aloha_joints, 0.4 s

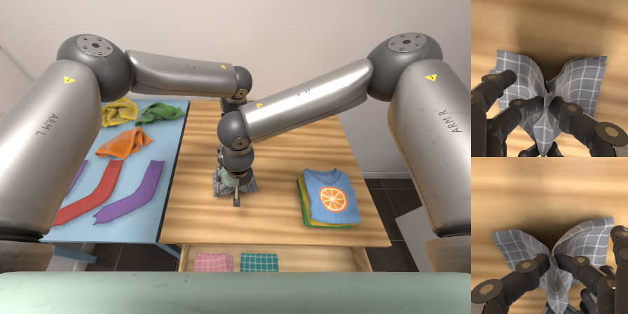R joints 97 9 -112 114 -70 -13 100, 430 -4 866, 19 0 -98, -7 100 -1, 1, tips 0 -8 144, 23 69 150, 0 11 145, -23 61 151. L joints 97 2 -118 75 -69 25 -104, 521 5 867, -20 0 -98, 7 -100 -1, 1, tips 0 8 144, 23 -42 153, 0 -11 145, -23 -40 152. Torso joints 734. Base. Head 0 54. Camera 129 0 1451, 58 0 -82, 0 -100 0
[1.698, 0.043, -2.056, 1.300, -1.198, 0.440, -1.807, 0.01, 0.000, 0.008, 0.144, 0.023, -0.042, 0.153, 0.000, -0.011, 0.145, -0.023, -0.040, 0.152, 1.698, 0.152, -1.961, 1.988, -1.223, -0.220, 1.743, 0.01, 0.000, -0.008, 0.144, 0.023, 0.069, 0.150, 0.000, 0.011, 0.145, -0.023, 0.061, 0.151, 0.734, 0.000, 0.000, 0.000, 0.001, 0.950]

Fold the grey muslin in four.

[1.717, 0.050, -2.046, 1.315, -1.211, 0.450, -1.803, 0.00, 0.000, 0.002, 0.141, 0.023, -0.039, 0.153, 0.000, -0.005, 0.143, -0.023, -0.038, 0.152, 1.718, 0.163, -1.941, 2.007, -1.236, -0.200, 1.751, 0.00, 0.000, -0.002, 0.141, 0.023, 0.062, 0.153, 0.000, 0.005, 0.143, -0.023, 0.051, 0.152, 0.734, 0.000, 0.000, 0.000, 0.003, 0.950]
